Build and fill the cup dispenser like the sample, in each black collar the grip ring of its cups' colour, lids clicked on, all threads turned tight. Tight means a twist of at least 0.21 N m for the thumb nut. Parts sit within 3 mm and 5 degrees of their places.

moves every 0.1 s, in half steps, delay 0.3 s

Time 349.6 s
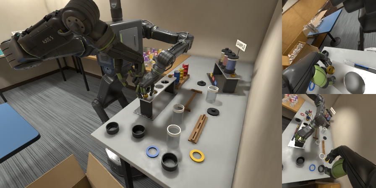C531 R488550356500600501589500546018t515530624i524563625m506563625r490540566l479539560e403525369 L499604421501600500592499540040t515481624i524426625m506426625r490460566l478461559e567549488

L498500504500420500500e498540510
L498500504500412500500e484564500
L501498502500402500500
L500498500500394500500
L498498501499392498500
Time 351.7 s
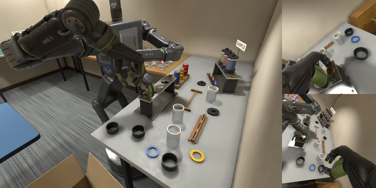C531 R488550356500600501589500546018t515530624i524563625m506563625r490540566l479539560e403525369 L499604421500600500418500557039t515480624i524427625m506426625r490460566l478461559e547561469

L500498503500540500500t500497500i500504500m500504500e530476514
L500498503500576500500t499497500i500504500m500504500e554484541
L501498504500598500500t499502500i500504500m500505500e565506566
L501498504498604501500i500504500m500505500e567504574
L500498503498608501500t500497500i499501500m500501500
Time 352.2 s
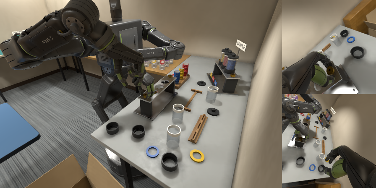C531 R488550356500600501589500546018t515530624i524563625m506563625r490540566l479539560e403525369 L499603420500600501437500578027t515475624i524433625m506433625r490460566l478461559e553558473

L497496503500606500500t501487498i499504499m500503498r500499498l501499498
L497496503501602502500t502480495i499508497m500506496r500500497
L500496503500594503500t502482495i499509497m500508496l501499497
L498494501498586504500t501482495i499510497m500509497r500500497
L498494501498578501500r500500497l500500498
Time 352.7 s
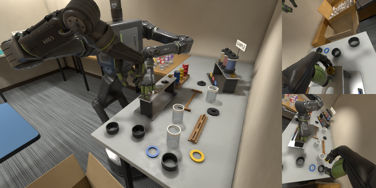C531 R488550356500600501589500546018t515530624i524563625m506563625r490540566l479539560e403526369 L499604421501600501528498596022t515472624i524435625m506435625r490460564l479461558e568553490

L498494501498576501500r500500497l500500498
L498496501498576501500r500500497l500500498
L498496501500584500500e473534468
L498496504500596500500r500499497l500499498
L498496504501606502500
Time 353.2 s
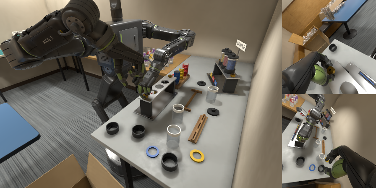C531 R488550356500600501589500546018t515530624i524563625m506563625r490540566l479539560e403526369 L499604421500600500586499551021t516472624i524435625m506436625r490460560l479460554e568548489

L498496504500610500500
L497496505500610500500t499482495r499499498l500499498
L497496505500610500500e423484426
L497496505500610500500
L498496504500610497500t499482494r500498499e417472434
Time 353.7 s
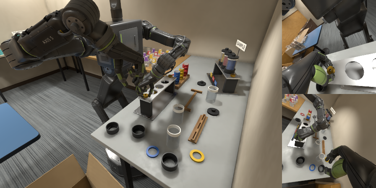C531 R488550356500600501589500546018t515530624i524563625m506563625r490540566l479539560e403526369 L499604420500600500595500469021t516472624i524435625m506436625r490459558l479459552e558553477

L498496504500586497500
L498494504502544499500
hold
hold
hold
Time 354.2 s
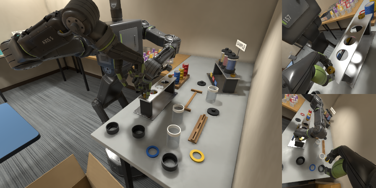C531 R488550356500600501589500546018t515530624i524563625m506563625r490540566l479539560e403526369 L499604420499600500535500406021t516472624i524435625m506436625r490457556l478458551e539548461

Lt499491498i499505499m500504499
L498496504499500498500t501500500i500499500m500501500
Lt500502500i500498500m500498500
Lt500504500i500496500m500496500
Lt499507500i500492500m500491500r500501502l500501501
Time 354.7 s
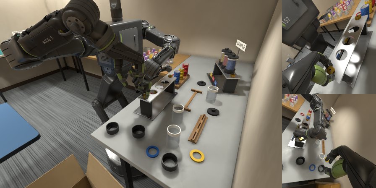C531 R488550356500600501589500546018t515530624i524563625m506563625r490540566l479539560e403526369 L499604420500600500535500406023t517473624i524434625m506435625r490457556l478458551e539548460

Lt498507500r500504503l500502505
Lt499504500i499496500r500501505l500501504
Lt499501500r500501504l501502504
L501498504500476500500r500499505l501501504
L501498504500434500500r500501505l501501504
